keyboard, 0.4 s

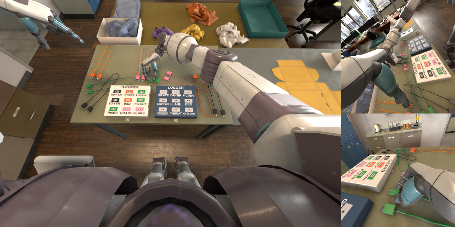R -148 676 542, 1 78 -62, -100 3 2, 8, tips 22 37 153, 24 77 154, 9 55 79. L -468 348 466, 0 100 0, -97 0 -26, 85, tips 22 14 152, 22 -129 153, 8 -54 93. Base. Head 0 69. Camera 696, 0 93 36, 100 0 0

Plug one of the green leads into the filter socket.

R> r44 i14 x8 L> x1
